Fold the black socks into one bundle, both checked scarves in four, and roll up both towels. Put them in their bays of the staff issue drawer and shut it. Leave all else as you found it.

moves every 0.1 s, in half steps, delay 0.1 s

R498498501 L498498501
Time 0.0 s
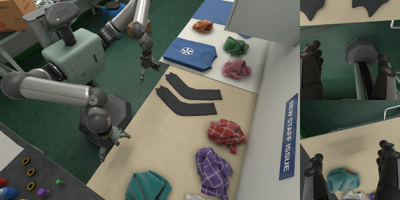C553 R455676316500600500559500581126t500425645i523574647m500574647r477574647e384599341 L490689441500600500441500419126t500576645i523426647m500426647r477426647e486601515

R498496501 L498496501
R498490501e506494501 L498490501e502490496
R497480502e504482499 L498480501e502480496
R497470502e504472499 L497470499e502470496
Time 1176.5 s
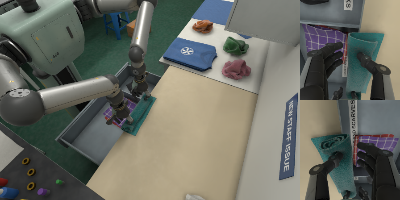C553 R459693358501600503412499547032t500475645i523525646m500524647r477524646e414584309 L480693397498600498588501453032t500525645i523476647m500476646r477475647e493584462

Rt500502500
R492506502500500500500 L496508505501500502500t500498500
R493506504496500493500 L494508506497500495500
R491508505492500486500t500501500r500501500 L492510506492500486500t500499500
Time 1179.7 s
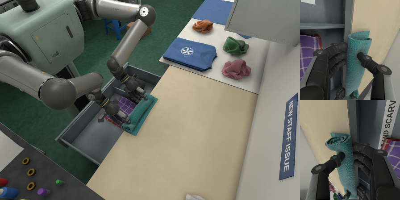C553 R460697358560574470435567536017t500480645i523514646m500515647r477515646e428593326 L482697397558574466566433466024t500526645i523486647m500485647r477486647e491596449

Rt500505500 Lt500491498i500505498m500504499r500504498
R500498500t500503499i500499500r500499500 Lt500481494i500509496m500508497r500508496
Rt500512495i500495498m500493497r500495498 Lt500474490i500512495m500511495r500512495
Rt500520491i500491496m500488495r500490496 Li500510496
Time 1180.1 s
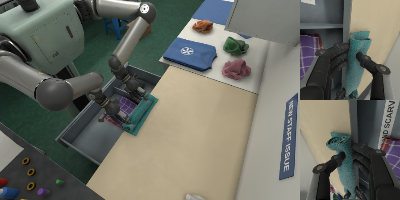C553 R460697357559576471434565537014t500482645i523512646m500513647r477513647e427591324 L482697397557575467567434466014t500521644i523492645m500489646r477491645e491594451

Rt500521491i500490496m500488495r500490496 Lt500481492i500508497m500510496r500509497
Rt500522489i500491496m500487495r500490496 Lm500511496r500508497
Ri500492497 Lt500482492i500507497
Rt500522489 Lr500508497
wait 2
R497494499m500486495 L498494501501500502500
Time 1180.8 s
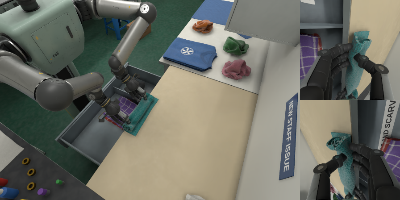C553 R460697357559576471434565537009t500485644i523506644m500512646r477508645e427591324 L482697396557575467567434466009t500517642i523496644m500490646r477494645e491594451

R499486498 L498486501
R500484500501500502500 L500484500501500502500t500482492
R500486500502500504500 L499484498502498504500i500507497r500508496
R503486496505502509500 L502484499505498509500m500512495
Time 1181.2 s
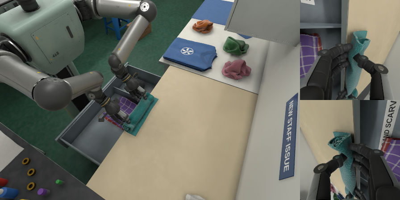C553 R461695357558576471434565537008t500486644i523507645m500512646r477508645e426589323 L482695396556576467568435465008t500516642i523496644m500490646r477495645e492592452

R503486494508502516500 L504486498508500516500
R504486495510500519500i500492497 L505486497510500519500e504466541
R504486495510498519500 L505488497511500521500e503470535
R506488494510498519500 L505488497511502521500r500509496e503478530
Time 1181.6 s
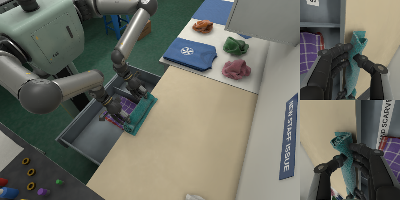C553 R462692357550583475427555541008t500486644i523507645m500512647r477508645e421584317 L483692396548583472574444462008t500515642i523496644m500490646r477495645e492587457

R506490494511500521500r500491496 L507488496510502519500e502482529
R506490494511500521500 L508490498511500521500
R506492494511500521500 L507492496511500521500t500483493
R505494493511500521500 L507492496511500521500i500508497
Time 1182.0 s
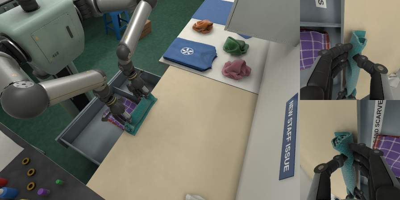C553 R463690356537592483420540544008t500487643i523507645m500513647r477508645e416580311 L485690395534592479581460457007t500515642i523496644m500489646r477495645e493582462

R506492494512500518500 L505492497510500519500
R506492494510500519500 L507492496511500521500m500514495
R503494494511500521500 L506494499511500521500t500483492i500509496r500510496
R504496495511500521500 L508494498511500521500
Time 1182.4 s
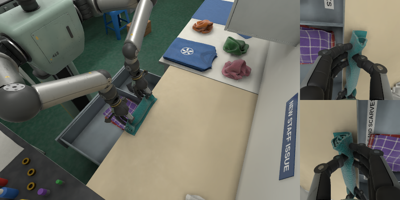C553 R464689355522597491415524546008t500487643i523507645m500513647r477508645e414579309 L486689394520597487586476454007t500514642i523496645m500489647r477494645e493581464

R503496494510500519500 L508494498510500519500m500515494
R503496494510500519500 L506494499510500519500i500509496r500511495
R504496495511500521500e511500512 L506496499511500521500
R504498495511500521500t500519491 L508496498511500521500
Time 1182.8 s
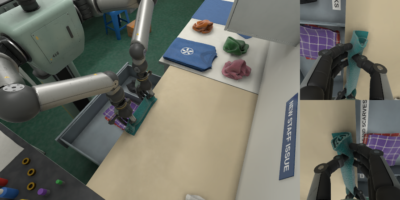C553 R466688355508600500412507547008t500488643i523507645m500513648r477509646e414580309 L487688393505600494588493453007t500513642i523496645m500489647r477494646e492581462

R505498493511500521500m500484493 L508498498510500519500
R505500493510498522500 L506498499512500518500
R503500494509498520500 L506498499512500518500
R500500496507500512500m500483493 L504500500507500512500
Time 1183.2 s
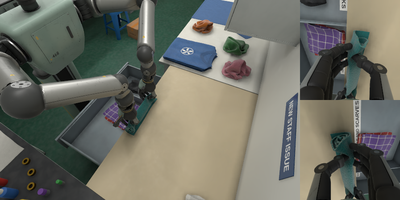C553 R467687354492599508412489546007t500489642i523507646m500514648r477509646e417580312 L489687393489599503587511452007t500513642i523496645m500489647r477494646e492581457

hold
hold
hold
hold
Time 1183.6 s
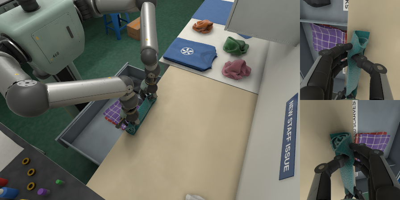C553 R468687354486598511413483545007t500489642i523507646m500514648r477509646e418581314 L489687392483598505586517452007t500513642i523496645m500489648r477494646e491582455

hold
hold
L499500503503498501500
R500502496501500506500 L505500502506500506500
R505502493505500513500 L511500499508500511500
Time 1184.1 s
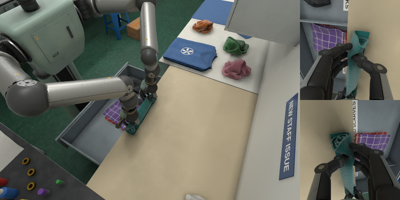C553 R468687354486598511413483546007t500489642i523507646m500514648r477509646e418581314 L489687392483598506586518453007t500513642i523496645m500489648r477494646e491582454

R509502491508500519500 L512502498510500515500
R509502491508500519500 L512502498508500516500
R508502494508500519500 L512502498508500516500i500510495
R506502494508500516500 L511500499510500515500t500484493m500516493
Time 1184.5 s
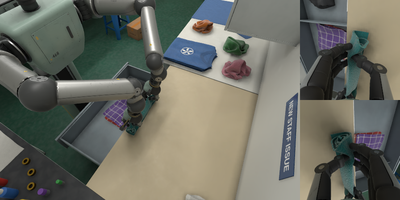C553 R470687352475595516415470544007t500489642i523507646m500514648r477509646e423583320 L492687391473596511584529454006t500512642i523496645m500488648r477494646e490584447

R508502494506500511500 L510500497507500510500
R507502492 L509502495
R505502493499500503500 L508502498501498502500
R504504495499502503500 L509504500502498504500
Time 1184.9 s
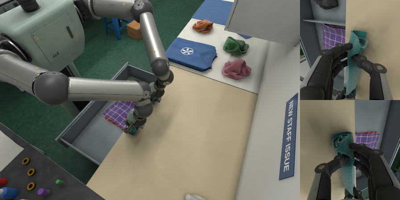C553 R473688351468592521418462542007t500490642i523507646m500514648r477509646e428586327 L494688390465593516581538455006t500512642i523496645m500488648r477494646e487586439

R504506495500502504500 L509504500504500503500
R505506493 L509504500
R506504494r500489495 L509504500
R503504496 L507504501
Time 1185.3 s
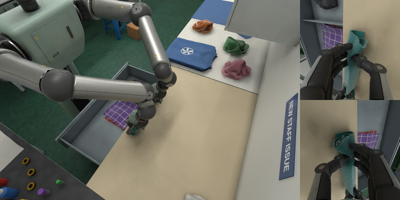C553 R475688350466591522419460542007t500490642i523507646m500514648r477509646e430588331 L496688389464592517580540456006t500512642i523496645m500488648r477494646e485588434

R503504496499500498500 L507504501
R504506495i500490495 L504504500499500498500
R503506494497500499500 L504506500
R503504496497500499500 L505506502501500497500
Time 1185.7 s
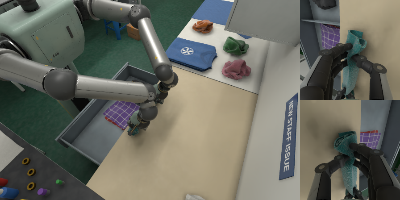C553 R477689350467592522418460542007t500490642i523507646m500514648r477509646e431589333 L498689388464592516580540455006t500512642i523496645m500488648r477494646e484589432

R499502498
R496502497
hold
hold
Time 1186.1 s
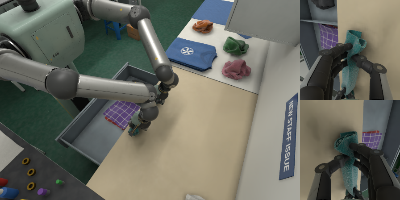C553 R477690349467592521418461542007t500490642i523507645m500514648r477509646e431589334 L499690388464592516580539455006t500512642i523496645m500488648r477494646e484589432

R498502496i500491496 L504502503
R502502495t500512495i500495498m500486495r500493497 L506502499t500488496i500505498m500512495r500507497
R502502495496500497500t500502500i500502500m500494497r500500499 L506502499498500496500t500497500i500496500m500504497r500498499
R500502496494500494500t500495502i500506500m500499498r500504500 L505504502496500493500t500503503i500490501m500498499r500492500
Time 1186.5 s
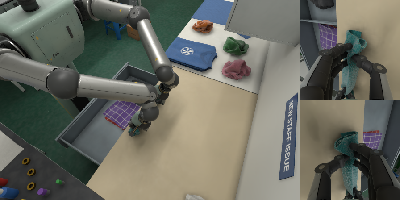C553 R478690349467592521418461542007t500490642i523508646m500514648r477509646e432590335 L499690387464592516581539455006t500512642i523496645m500488648r477494646e483590430

R499502498495500491500t500493502i500508500m500501498r500506500 L504502503497500490500t500505503i500488501m500497499r500491500
R499502498495500491500t500495502i500505501m500499499 L501502502497498490500m500499499
R501500497495500491500t500494501i500507501m500502499r500505501 L500502500495500491500t500506502i500492501m500497499r500493500
R501498497493502488500i500506501r500505501 L503500501493500488500t500504501i500498500m500498499r500496500
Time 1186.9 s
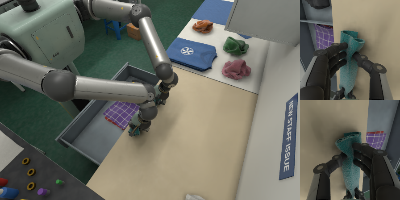C553 R479690348472594518416467543015t500483645i523514646m500516647r477515646e430588331 L501690387470594514583533455014t500516645i523485647m500484647r477485647e485589434

R502498499493502488500t500495500i500507500m500503499r500505500 L503498501492500486500t500506501i500498500m500496499r500495500
R502498499494500489500t500499500r500504500 L502498499493500488500t500503500m500498499
R504500498494500489500t500499500i500505501m500503500r500504500 L502498499493500488500i500498500m500497500r500496500
R504500498494500489500t500499500i500505501m500504500r500504500 L502498499494500489500t500500499m500498500
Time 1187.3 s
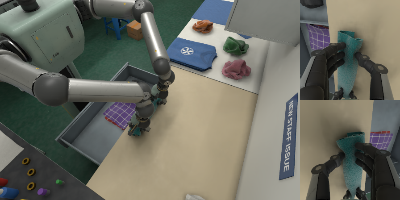C553 R480690348480597514414475545023t500478645i523521646m500519646r477520647e427586326 L502691387478597509585524453023t500521646i523482647m500480646r477479647e488587441

R504498498494500489500 L504500498494500489500t500501499i500497500m500498500r500497500
R504498498495500491500t500498500i500503500m500503500r500502500 L504500498494500489500m500498500
R504498498495500491500t500498500r500502500 L504498498495498491500t500503500i500496499m500498500r500498500
R503500496495500491500t500497500m500502500 L504498498495500491500
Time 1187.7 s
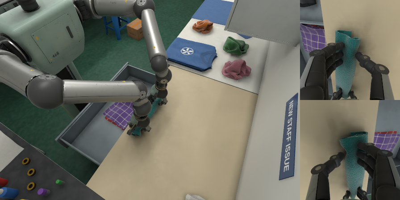C553 R481690347486599510413483546028t500478645i523525647m500524646r477525647e425585322 L503690386486599505587515453028t500522645i523479647m500477646r477476647e489585446

R503498496493500488500i500501500 L502500499494500489500t500503500i500496499m500498500r500498500
R504498498492502484500t500497499i500501499 L502500499492500486500t500503500i500496500
R502498499491502482500m500501499r500501499 L502498499492500484500t500503500m500498500r500498500
R501500497492500484500 L502498499492500484500t500503500i500497500e502492512
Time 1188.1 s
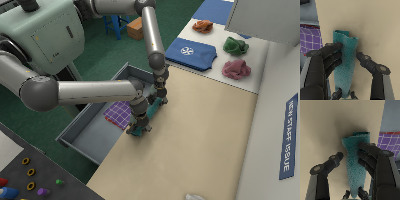C553 R482690346495600506412493547033t500475645i523527647m500526646r477527647e423584319 L504690385494600501588506453034t500525645i523474646m500474646r477473647e491584449

R503500496492500484500t500497500i500501500m500502500 L502500499492500486500t500503500i500497500m500499500r500499499
R504500498492500486500t500498500 L504500498493500488500t500502500
hold
R500500500498500496500i500499500r500499500 Li500500501m500502500r500501500
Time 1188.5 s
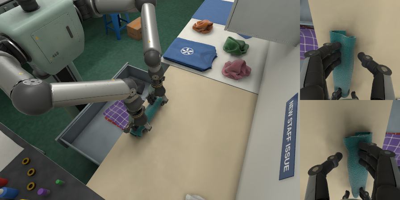C553 R483690346506600500412506547037t500473645i523528646m500528646r477528646e420582316 L505690385504600495588494453039t500528645i523471646m500471646r477471646e491582453

hold
Ri500498500m500500501 Li500501501r500502501
Rr500498501 Li500502500m500503500r500503501
Rm500499501
Ri500498500 Lm500503500
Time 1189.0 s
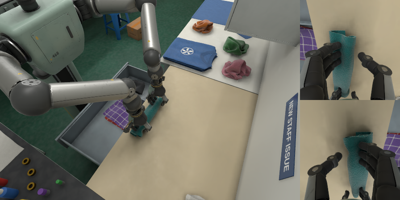C553 R483690346508600499412507547038t500472645i523528646m500528647r477528647e420582315 L505690385505600495588493453038t500528645i523472647m500472646r477472647e491582453

R499488498i500498500r500497500 L498492501i500501500m500503500r500502500
R499470498i500497500 L498476501i500501500
R500462500 L498464501i500501500
R496468502i500499501r500499500 L498464501
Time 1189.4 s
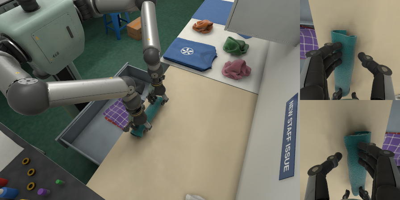C553 R484686345508600499412507547037t500472645i523526646m500527647r477526647e419581315 L505687385505600495588493453036t500528645i523473647m500474647r477474647e491581454

R497476504501500502500t500496500i500504500m500503499r500504499 L498466505497500499500t500503500i500497500m500496500r500496500
R498484505502500504500t500492500i500508500m500507499r500508499 L497470511495500498500t500507500i500493500m500492500r500492500
R500490509502500504500t500489500i500511500m500510500r500511500 L495474521493500499500t500510500i500490500m500489500r500489500
R500492513502500504500t500490500i500510500m500510500r500510500 L496476531493498499500t500509500i500491500m500490500r500491500
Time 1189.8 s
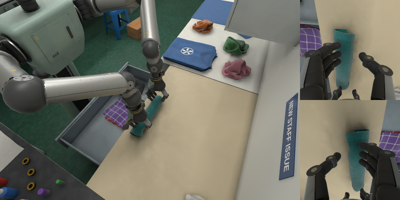C553 R484682346506600500412506547045t500468645i523530647m500531646r477530646e419578315 L505680386506600492588491453044t500532645i523470647m500470647r477469647e491577458

R501492520502500504500i500507500 L497478540493498499500
R501492522502500504500 L496480548494500501500
R501494522502500504500r500502500 L496480552494500501500t500502500
R502496524502500504500 L495480555493500499500
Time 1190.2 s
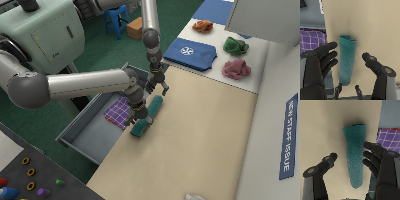C553 R484681350504600501412503548061t500460645i523538647m500539647r477538646e420577317 L505676395506599487588489454059t500539645i523463647m500462647r477463647e492575471

R502498524502500504500 L494480553493500499500
R503498523503500505500 L496478552493500499500e488490567
R502498521t500496500i500504500m500503500r500504500 L497478549495500498500t500504500i500496500m500497500r500496500
R501500520t500493500i500507500m500507500r500507500 L496478548495500498500t500507500i500493500m500493500r500493500
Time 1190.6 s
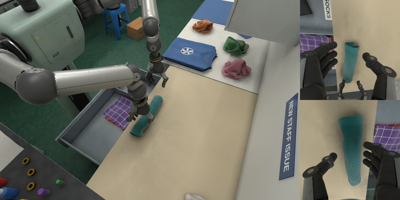C553 R485680355500600503412499548062t500460645i523539647m500539646r477539646e423578321 L504671407507598481588485455060t500539645i523462647m500462647r477462647e490574487

R502500521t500490500i500510500m500510500r500510500 L496476548494500497500t500510500i500490500m500490500r500490500
R504500520t500490500i500510500m500510500r500509500 L499476548494498497500
R505502522 L499476550495498496500
R503504523i500503500e510500519 L498476551495498496500
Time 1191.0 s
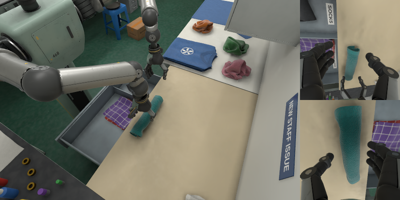C553 R486681360500600503412499547081t500450645i523549647m500549647r477549647e425579324 L505666417509597477588481456077t500548645i523453647m500453647r477453647e486573502

R505504522i500501500m500501500 L498476551494500497500
R505504522r500501500 L498476551494500497500
R506508524 L499474553494498497500
R506508524 L499476553495498496500
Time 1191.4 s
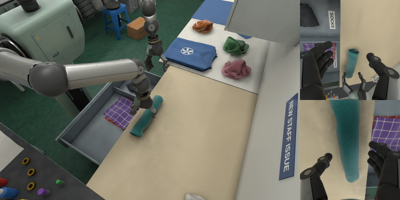C553 R488682365500600503412499548085t500448645i523551647m500551647r477550647e428579329 L505661429512595472588477458080t500549645i523452647m500452647r477452647e479576517

R505506518 L498482539496500497500
L498492517
L498496501
hold
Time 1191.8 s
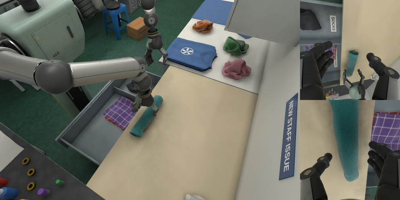C553 R489683369500600503412499547085t500448645i523551647m500551647r477551647e429581332 L505659436513594470587474459080t500549645i523452647m500452647r477452647e473579527

L496498497
hold
hold
hold
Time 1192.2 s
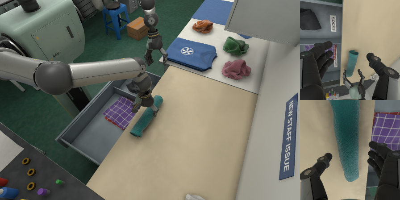C553 R489683368500600503412499548085t500448645i523551647m500551647r477551647e429581331 L505659435513594470588475459080t500549645i523452647m500452647r477452647e473579526

hold
hold
R497506499 L496498500
R499516498t500501500i500499500m500499500r500499500
R501520497
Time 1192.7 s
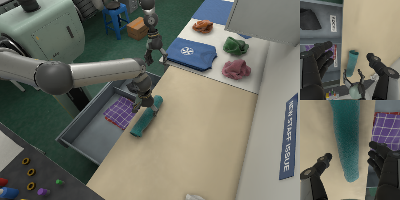C553 R489685368500600503412499547085t500448645i523551647m500551647r477551647e429581332 L505659435513594470588475459080t500549645i523452647m500452647r477452647e473579527

R501520497m500498500
R499518498t500503500i500499500r500498500
R499518498t500501500
R501518497t500502500i500499500m500499500
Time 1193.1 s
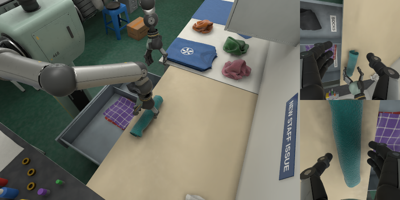C553 R490689368500600503412499547083t500449645i523550647m500549647r477549646e430584332 L505659435513594470588475459080t500549645i523452647m500452647r477452647e473579527

R501518497t500505500i500497500m500497500r500497500
R499516498t500501500i500499500m500499500r500499500
R497512499t500504500i500498500m500497500r500497500
R497508499t500499500i500499500m500501500r500501500
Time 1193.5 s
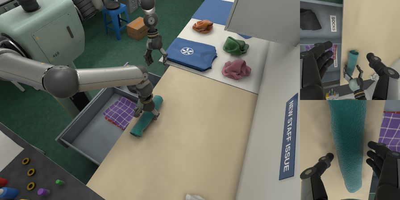C553 R490693368500600503412499547079t500451645i523548647m500548647r477548646e431587333 L505659435513594470588475459080t500549645i523452647m500452647r477452647e473579527

R497508499r500501500
R497508499m500501500r500501500
R497508499
R497510499m500499500
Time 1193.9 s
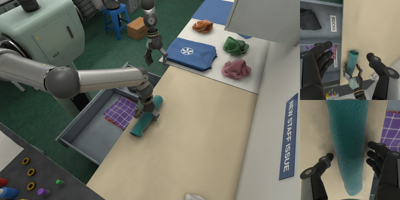C553 R491695368500600503412499547079t500451645i523548647m500548647r477548646e431589334 L505659435513594470588475459080t500549645i523452647m500452647r477452647e473579527

R497508499
R496504500
hold
R497498499
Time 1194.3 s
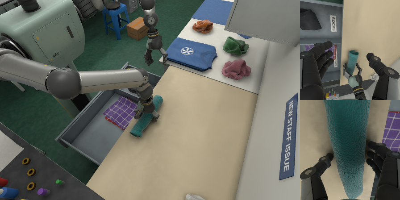C553 R490697368500600503412499547079t500451645i523548647m500547647r477548646e431590334 L505659435513594470588475459080t500549645i523452647m500452647r477452647e473579527

Rt500502500i500498500m500498500r500498500
Ri500499500m500499500r500499500
Rt500507500i500497500m500497500r500496500
Rt500499500i500499500m500499500r500499500
Rt500503500i500498500m500497500r500497500
Rt500499500m500499500
Rt500499500r500499500
Rt500505500i500496500m500496500r500496500
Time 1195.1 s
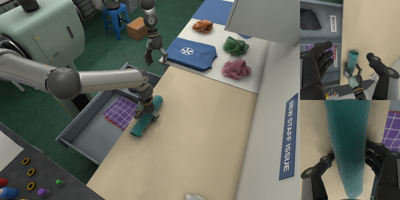C553 R490697368500600503412499547072t500454645i523544647m500544647r477544646e431590334 L505659435513594470588475459080t500549645i523452647m500452647r477452647e473579527

Rt500501500i500499500m500499500r500498500
Rt500504500i500496500m500497500r500497500
Rt500504500m500497500r500498500
Rt500501500i500499500m500499500
Rt500502500i500499500m500499500
Rt500506500i500497500m500497500r500496500
Rt500502500r500497500
Rt500504500
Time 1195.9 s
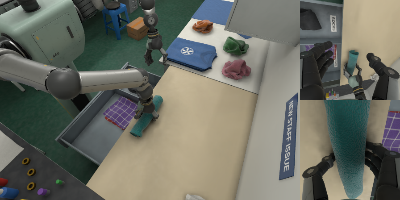C553 R490697368500600503412499547062t500460645i523540647m500540647r477539647e431590334 L505659435513594470588475459080t500549645i523452647m500452647r477452647e473579527

Rt500501500
hold
Rt500506500i500497500m500497500r500496500
Rt500511498i500494499m500494499r500494499
Rt500514497i500492499m500492499r500492499
Rt500513497i500492499m500492499r500492499
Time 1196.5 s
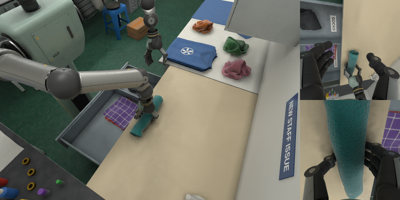C553 R490697368500600503412499547053t500465645i523536647m500536646r477535646e431590334 L505659435513594470588475459080t500549645i523452647m500452647r477452647e473579527

Rt500511498i500492499m500492499r500492499
Rt500508499i500493500m500493500r500493500
Rt500507500i500494500m500493500r500494500
R497498499501500502500i500494500m500494500r500494500
